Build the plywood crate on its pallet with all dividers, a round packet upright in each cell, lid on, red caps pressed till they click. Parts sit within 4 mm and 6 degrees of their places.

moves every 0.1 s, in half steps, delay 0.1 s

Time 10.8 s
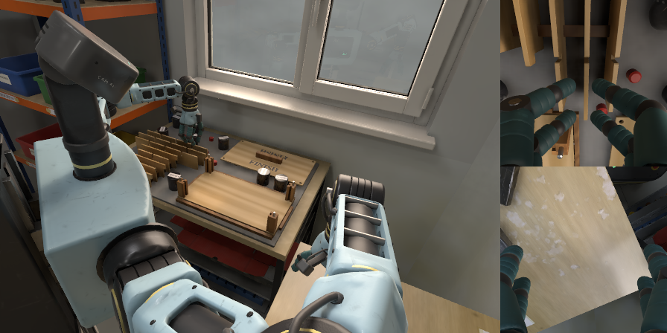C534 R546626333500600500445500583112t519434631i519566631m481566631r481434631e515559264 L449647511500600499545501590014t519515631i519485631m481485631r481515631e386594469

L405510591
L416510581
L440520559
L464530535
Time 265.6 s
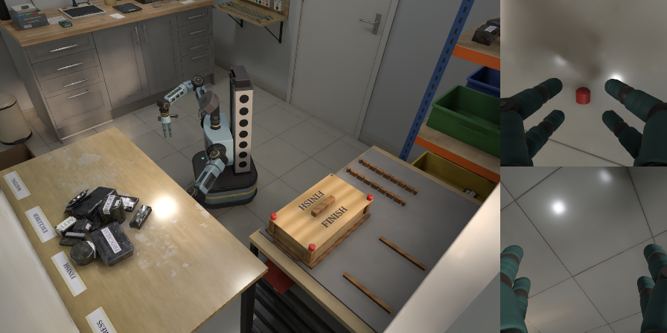C541 R360863764500600500523500403112t519434631i519566631m481566631r481434631e413795817 L371944620498600495407500537040t518528631i519472631m481472631r481528631e432855591

L501542501
L501548501
L501546501500502503500
L501542501
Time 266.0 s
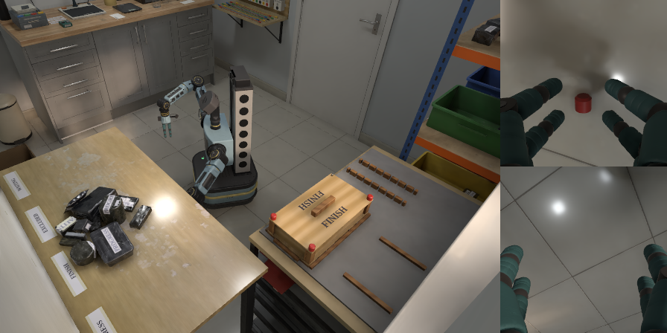C541 R360863764500600500523500403112t519434631i519566631m481566631r481434631e413795817 L371951620499600495407501537040t518528631i519472631m481472631r481528631e431858593

L501536501
L501528501
L500518500500500500500
hold
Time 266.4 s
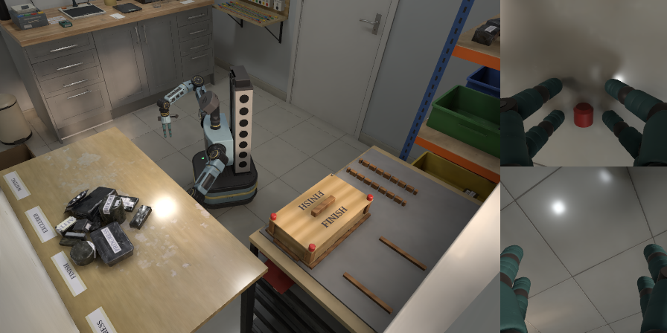C541 R360863764500600500523500403112t519434631i519566631m481566631r481434631e413795817 L371957620498600495408500538040t518528631i519472631m481472631r481528631e430861595

hold
hold
Lt500494500i500506500m500506500r500495500
Lt500488500i500512500m500512500r500488500
Li500512500
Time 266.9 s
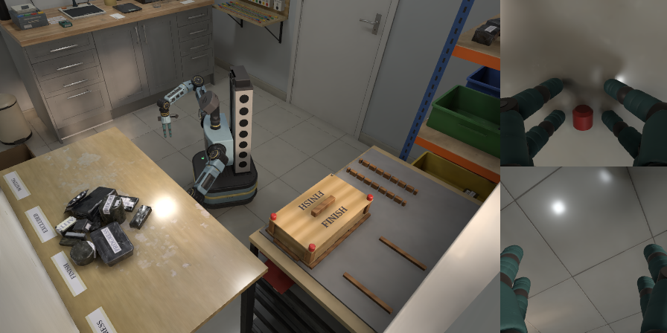C541 R360863764500600500523500403112t519434631i519566631m481566631r481434631e413795817 L371957620498600495408500538030t518523631i519476631m481476631r481524631e430861596

Lt500498500i500502500m500502500r500498500
Lt500492497i500513496m500513496r500487496
Lt500482492i500527487m500527487r500473487
Lt500472485i500540475m500540475r500460475
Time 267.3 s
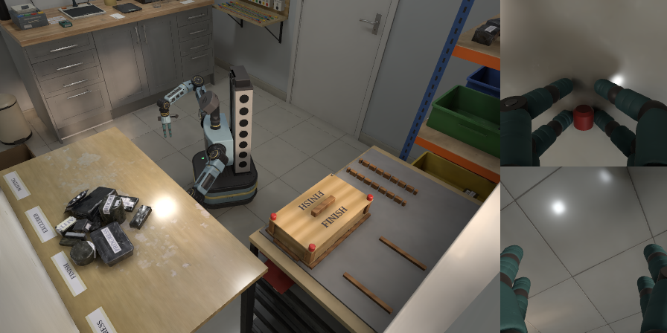C541 R360863764500600500523500403112t519434631i519566631m481566631r481434631e413795817 L371957620498600495408500538004t518511628i519491628m481484630r481516630e430861596

Lt500478487i500533477m500540473r500460473
Lt500486492i500521485m500535478r500465478
Lt500493496i500513492m500527485r500473485
Lt500499500i500504498m500519492r500481492
Lt500505502i500494502m500509497r500490497
Lt500509503i500487504m500502499r500498499
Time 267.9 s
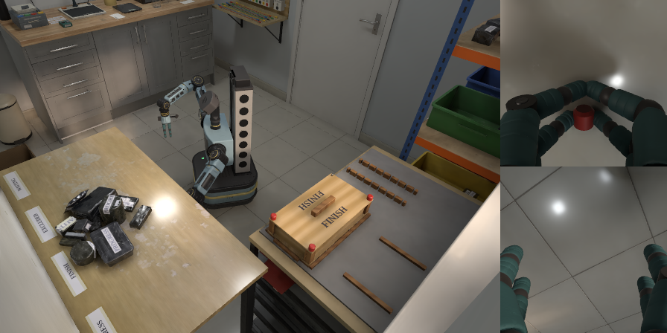C541 R360863764500600500523500403112t519434631i519566631m481566631r481434631e413795817 L371957620498600495408500538000t518509627i519496626m481485630r481516630e430861596

Lm500502499
Lt500499500i500502499m500513495r500487495
Lt500486494i500520490m500526487r500473487
Lt501476487i500534477m500538475r500461475
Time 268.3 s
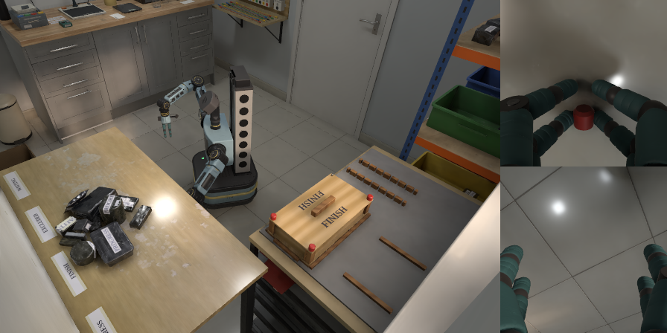C541 R360863764500600500523500403112t519434631i519566631m481566631r481434631e413795817 L371957620498600495408500538002t518511628i519493627m481485630r481516630e430861596

Lt501480488m500539473r500461473
Lt500487492i500519487m500535478r500465478
Lt500493496i500510493m500527485r500473485
Lt500499500i500502499m500519492r500481492
Lt500505503i500493503m500510497r500491497
Lt500510504i500486505m500502499r500498499
Lm500502499r500498499
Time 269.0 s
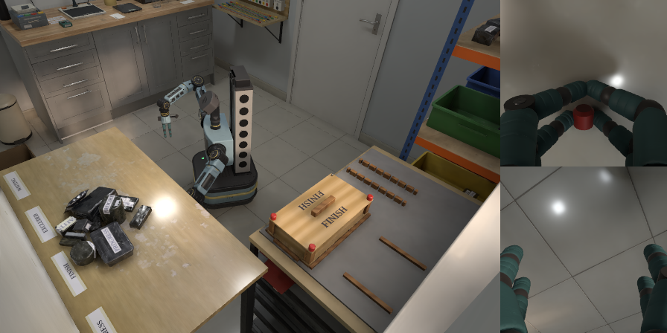C541 R360863764500600500523500403112t519434631i519566631m481566631r481434631e413795817 L371957620498600495408500538000t519509627i519496625m481484630r481516630e430861596

Lt500497499i500503499m500515494r500485494
Lt500484492i500522488m500528485r500471485
Lt500474485i500535476m500540473r500460473
Lt500481488i500527480
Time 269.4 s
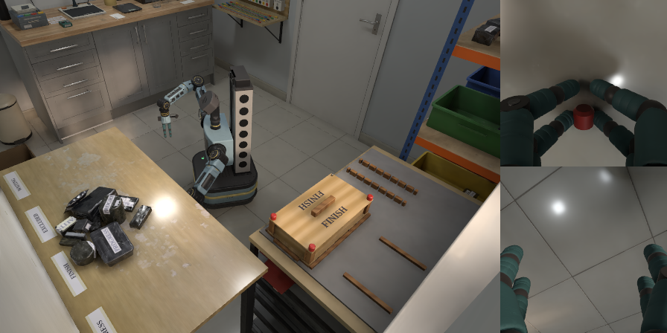C541 R360863764500600500523500403112t519434631i519566631m481566631r481434631e413795817 L371957620498600495408500538001t519510628i519493626m481485630r481516630e430861596

Lt500489494i500516489m500532480r500467480
Lt500496498i500507496m500524488r500475487
Lt500502501i500499501m500516494r500484493
Lt500508503i500490504m500506498r500494497
Lt500510504i500486505m500502499r500498499
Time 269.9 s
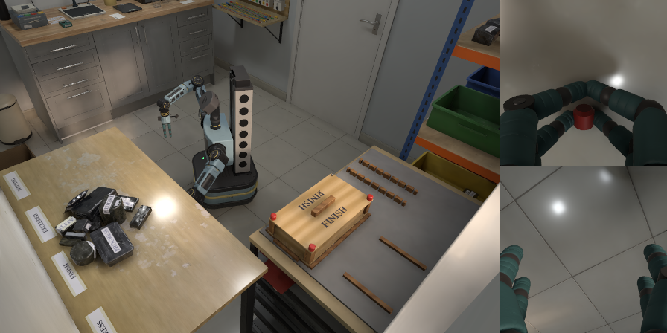C541 R360863764500600500523500403112t519434631i519566631m481566631r481434631e413795817 L371957620498600495408500538000t519509627i519496624m481485630r481516630e430861596

Lt500504502i500494503m500508497r500491497
Lt500489495i500514493m500524488r500476488
Lt500477487i500531479m500537476r500463476
Lt500477486i500532477m500540472r500460472
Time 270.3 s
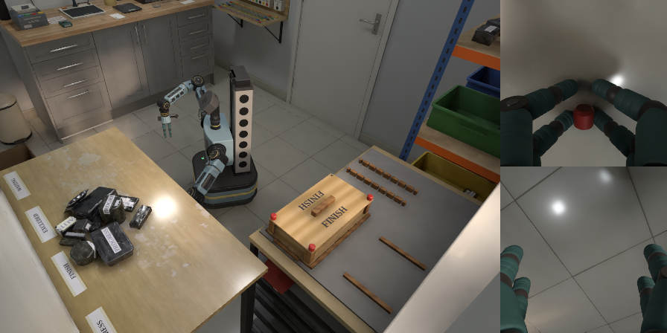C541 R360863764500600500523500403112t519434631i519566631m481566631r481434631e413795817 L371957620498600495408500538000t519509627i519494625m481485630r481516630e430861596

Lt500486492i500520486m500536476r500463476
Lt500493497i500512493m500529484r500471484
Lt500499500i500503498m500521490r500479490
Lt500505503i500495503m500512496r500488496
Lt500511505i500486506m500502500r500498500
Li500486505
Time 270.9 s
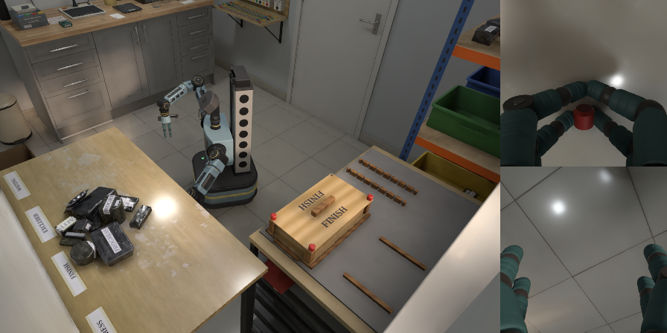C541 R360863764500600500523500403112t519434631i519566631m481566631r481434631e413795817 L371957620498600495408500538000t519509627i519496624m481485630r481516630e430861596

Lt500497498i500504498m500517493r500483493
Lt500482490i500524486m500531482r500469482
Lt500474484i500534476m500539472r500460472
Lt500482489i500526482r500461473
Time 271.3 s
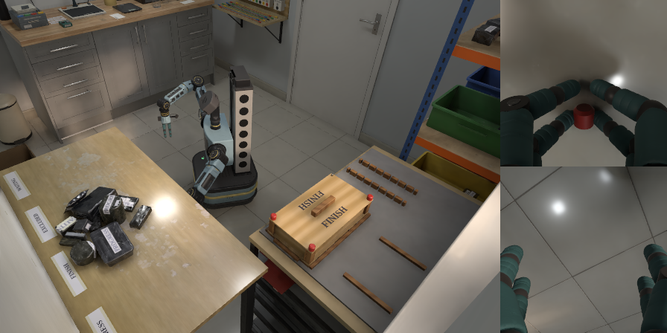C541 R360863764500600500523500403112t519434631i519566631m481566631r481434631e413795817 L371957620498600495408500538000t519510627i519494625m481485630r481516630e430861596

Lt500490495i500515490m500532480r500467480
Lt500496499i500507497m500524488r500475488
Lt500502501i500498501m500515493r500484493
Lt500508504i500489505m500506498r500493498
Lt500510504i500486505m500501499r500498499
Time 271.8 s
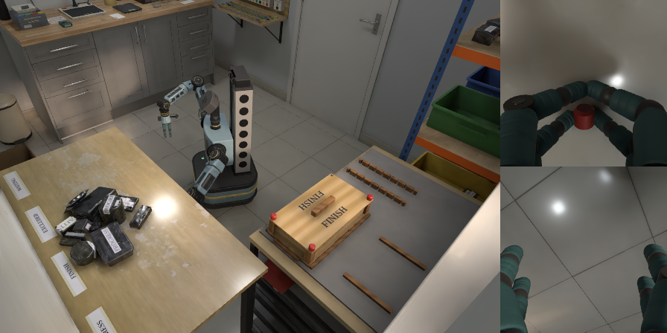C541 R360863764500600500523500403112t519434631i519566631m481566631r481434631e413795817 L371957620498600495408500538000t519510627i519495625m481485630r481516630e430861596

Lt500503502i500494503m500509497r500491497
Lt500488495i500515492m500525488r500475488
Lt500476486i500532478m500538475r500462475
Lt500477486i500532477m500540472r500460472
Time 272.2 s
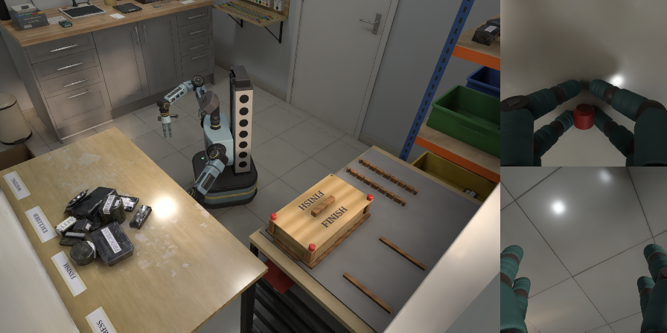C541 R360863764500600500523500403112t519434631i519566631m481566631r481434631e413795817 L371957620498600495408500538000t519509627i519494625m481485630r481516630e430861596

Lt500487492i500520486m500536476r500463476
Lt500493497i500511494m500528484r500471484
L500498500t500499500i500503499m500520490r500479490
L500490500t500505502i500494503m500511495r500488495
L500474500t500511504i500485506m500501500r500498499
L501456501
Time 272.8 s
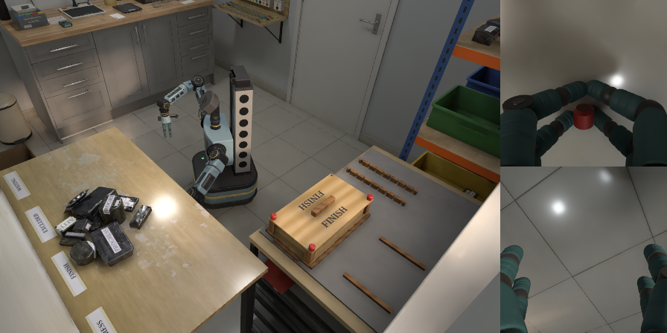C541 R360863764500600500523500403112t519434631i519566631m481566631r481434631e413795817 L371957620498600495408500538000t519510627i519495625m481484630r481516630e430861595

L502436504t500497499i500504498m500517493r500484493
L505418512t500482491i500525486m500532482r500468483
L507402525t500474485i500536475m500540472r500460473e510456477
L514390536t500481489i500527481r500460473
